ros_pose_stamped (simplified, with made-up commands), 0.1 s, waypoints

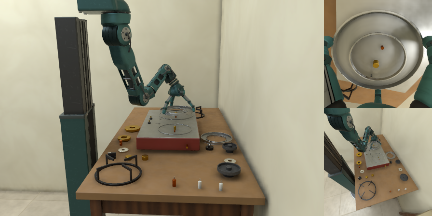R 375 287 111, 0 -1 -100, -95 31 0, 148, tips 0 -103 140, 89 52 140, -90 52 140. Base. Camera 229 -1298 527, 4 97 -24, 100 -4 -1
pose: {position: {x: 0.3748, y: 0.2873, z: 0.1110}, orientation: {x: 0.589, y: -0.808, z: 0.002, w: 0.003}}
gripper: {position: 0.1478}
thumb: {thumb_x: 0.0000, thumb_y: -0.1028, thumb_z: 0.1401}
index: {index_x: 0.0893, index_y: 0.0516, index_z: 0.1404}
middle: {middle_x: -0.0897, middle_y: 0.0518, middle_z: 0.1405}
base: {forward: 0.0000, left: 0.0000, turn_left: 0.000}

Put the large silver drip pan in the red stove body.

pose: {position: {x: 0.3756, y: 0.3109, z: 0.0929}, orientation: {x: 0.603, y: -0.798, z: 0.000, w: -0.001}}
thumb: {thumb_x: 0.0000, thumb_y: -0.0886, thumb_z: 0.1471}
index: {index_x: 0.0684, index_y: 0.0392, index_z: 0.1507}
middle: {middle_x: -0.0694, middle_y: 0.0402, middle_z: 0.1507}
